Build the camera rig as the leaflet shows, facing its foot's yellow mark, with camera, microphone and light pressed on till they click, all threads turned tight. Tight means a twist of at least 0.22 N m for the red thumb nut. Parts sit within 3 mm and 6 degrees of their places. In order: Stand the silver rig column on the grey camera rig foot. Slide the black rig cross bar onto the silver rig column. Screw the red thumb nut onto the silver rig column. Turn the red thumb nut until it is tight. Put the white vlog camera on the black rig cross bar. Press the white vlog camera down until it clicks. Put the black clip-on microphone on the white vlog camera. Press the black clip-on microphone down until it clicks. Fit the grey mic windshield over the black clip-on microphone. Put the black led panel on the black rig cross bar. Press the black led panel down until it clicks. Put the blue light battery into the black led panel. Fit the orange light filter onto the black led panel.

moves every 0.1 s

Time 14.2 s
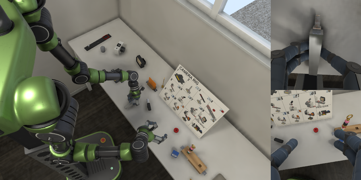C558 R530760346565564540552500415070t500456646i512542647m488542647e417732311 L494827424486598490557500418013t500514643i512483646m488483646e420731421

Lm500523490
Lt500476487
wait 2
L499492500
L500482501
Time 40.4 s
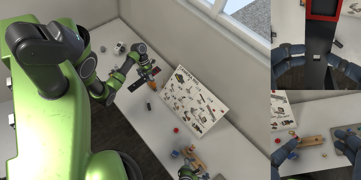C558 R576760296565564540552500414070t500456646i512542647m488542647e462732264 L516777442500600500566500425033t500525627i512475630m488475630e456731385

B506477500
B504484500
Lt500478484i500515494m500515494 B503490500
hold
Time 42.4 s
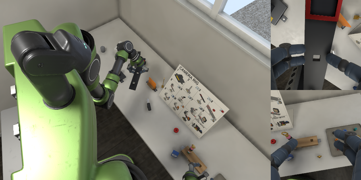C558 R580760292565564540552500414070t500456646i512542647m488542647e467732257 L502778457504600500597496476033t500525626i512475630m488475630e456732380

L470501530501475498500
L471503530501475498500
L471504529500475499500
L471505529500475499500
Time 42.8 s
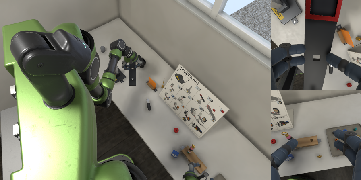C558 R580760292565564540552500414070t500456646i512542647m488542647e467732257 L492780467506600502600494504033t500525626i512475630m488475630e454732381

L471506529500474499500
L472508529501474498500
L472511529501474498500
L472516528500475498500
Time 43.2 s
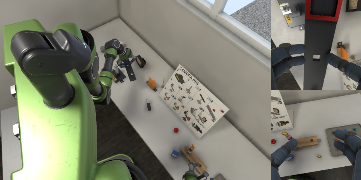C558 R580760292565564540552500414070t500456646i512542647m488542647e467732257 L484783477507600504594492533033t500525626i512475630m488475630e452731384

L473519527500475499500
L478520522500479499500
L483519517501483499500
L488516511501488499500
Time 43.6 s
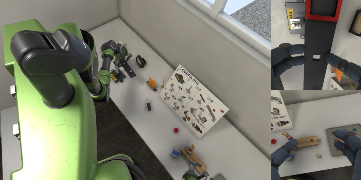C558 R580760292565565540552500414070t500456646i512542647m488542647e467732257 L477790485508600505584491553033t500525626i512475630m488475630e451730387

L491513507501491500500
L495508503
hold
hold
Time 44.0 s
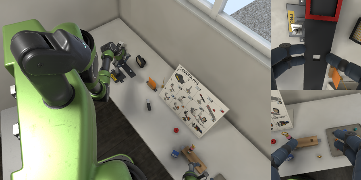C558 R580760292565564540552500414070t500456646i512542647m488542647e467732257 L475793487507600506581491558033t500525626i512475630m488475630e451730387

hold
L492498500500500500500
L484498501499499500500
L475498502
L471499502498499500500
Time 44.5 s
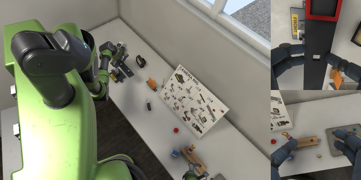C558 R580760292565565540552500414070t500456646i512542647m488542647e467732257 L470793487507600505580492559033t500525626i512475630m488475630e450730388

L472500503
L475500503498499501500
L481501501
L486502500
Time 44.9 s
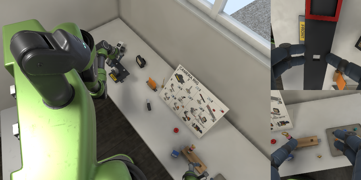C558 R580760292565564540552500414070t500456646i512542647m488542647e467732257 L463794488506600503580493560033t500525626i512475630m488475630e448729390

L492505499
L496507499
L498510499
L499511499
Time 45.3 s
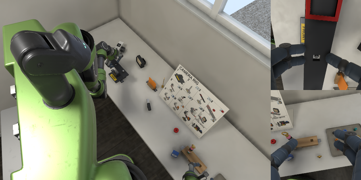C558 R580760292565564540552500414070t500456646i512542647m488542647e467732257 L461797488506600503580494560033t500525626i512475630m488475630e447729391

L499509499
L500507499t500478484i500515495m500516494
L500505499
L500505499
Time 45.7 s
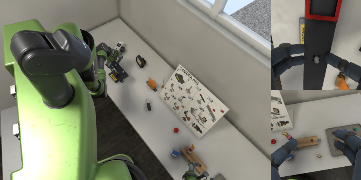C558 R580760292565564540552500414070t500456646i512542647m488542647e467732257 L462800489506600503580494560033t500525626i512475631m488475631e447729392

L500505498
L499505498
L499503498
hold
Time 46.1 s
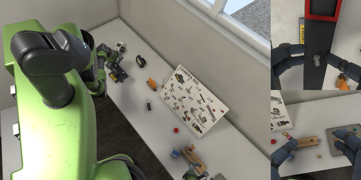C558 R580760292565564540552500414070t500456646i512542647m488542647e467732257 L461801489506600503580494560033t500525626i512475631m488475631e447728392

hold
L500501498t500483489i500512496m500513496
Lt500494497i500505499m500505499
Lt500501500i500499500m500499500
Lt500502500i500498500m500498500
Lt500503500i500496500m500496500
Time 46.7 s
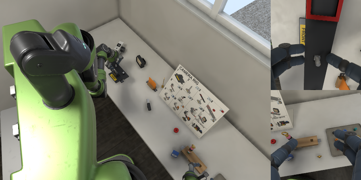C558 R580760292565564540552500414070t500456646i512542647m488542647e467732257 L462801488506600503580493560035t500526626i512474631m488474631e447728392

L499500499t500504503i500495500m500495500
Lt500509509i500492504m500492504
L499499499t500512512
Lt500512510
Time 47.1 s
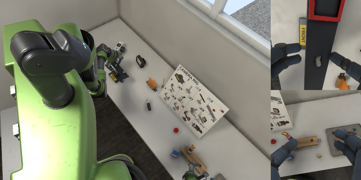C558 R580760292565564540552500414070t500456646i512542647m488542647e467732257 L461801488506600503580493560051t500535634i512466634m488466634e447728392

Lt500505504
Lt500498497
Lt500496496
hold
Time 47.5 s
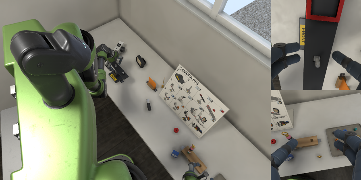C558 R580760292565564540552500414070t500456646i512542647m488542647e467732257 L461802488506600503580494560055t500537635i512465635m488465635e447728392

hold
hold
L499490499
L499479498
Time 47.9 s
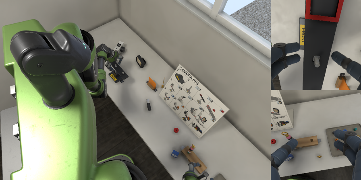C558 R580760292565564540552500414070t500456646i512542647m488542647e467732257 L461801488506600503580494560054t500536634i512465635m488465635e447728392

L498461498501500499500
L497449498
L497446498
L498452498
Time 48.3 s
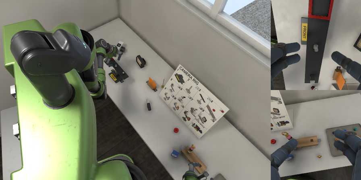C558 R580760292565564540552500414070t500456646i512542647m488542647e467732257 L461788488507600504580492560054t500536634i512465635m488465635e447729390

L499468498
hold
hold
hold
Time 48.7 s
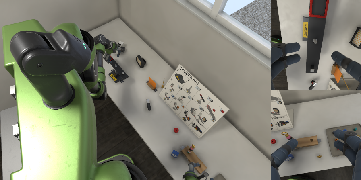C558 R580760292565564540552500414070t500456646i512542647m488542647e467732257 L461780488507600504580492560054t500536634i512465635m488465635e447729389

hold
hold
Lt500507505i500493505m500493505
Lt500521511i500480511m500480511
Lt500529511i500468511m500468511
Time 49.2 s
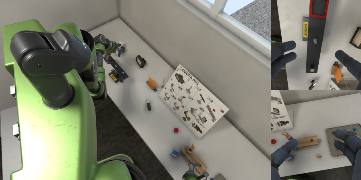C558 R580760292565564540552500414070t500456646i512542647m488542647e467732257 L461780488507600503580492560082t500550642i512451643m488451643e447729390

Lt500529506i500471506m500471506
Lt500517502i500484502m500484502
Lt500510500i500492500m500492500
hold
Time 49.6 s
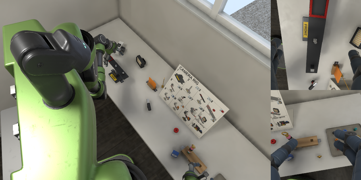C558 R580760292565564540552500414070t500456646i512542647m488542647e467732257 L461780488507600503580493560126t500574646i512427647m488427647e447729390

hold
L509497488500504501500t500494500i500506500m500506500
L519496477500507501500t500488500i500512500m500512500
L533495463500512502500
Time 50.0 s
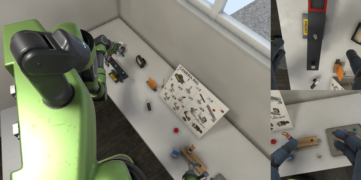C558 R580760292565564540552500414070t500456646i512542647m488542647e467732257 L464780485506600503582493556114t500567646i512435647m488435647e448730388

L542496454500514502500t500490499i500510499m500510499
L548497447500515502500t500490499i500510499m500510499
L550499445500515501500t500489500i500511500m500511500
L550501445500515501500t500489500i500512500m500512500
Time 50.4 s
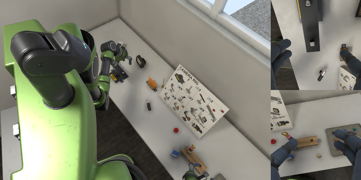C558 R580760292565565540552500414070t500456646i512542647m488542647e467732257 L479779468504600503591495542090t500554646i512447647m488447647e450733376

L549502445500515501500t500488500i500512500m500512500
L549504445500515501500t500489500i500512500m500512500
L549504445500515501500t500489500i500512500m500512500
L550505445500515501500i500506500m500506500
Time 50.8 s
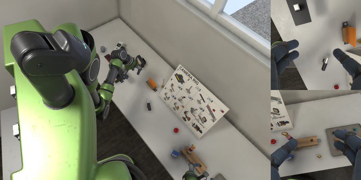C558 R580760292565564540552500414070t500456646i512542647m488542647e467732257 L495780451502600502596497526062t500541646i512461647m488461647e450734365

L550506445500515502500t500490498i500507499m500507499
L549507445499515502500t500497500i500503500m500503500
L549508446499515501500t500493499i500506499m500506499
L549509446499514501500t500481496i500515498m500515498
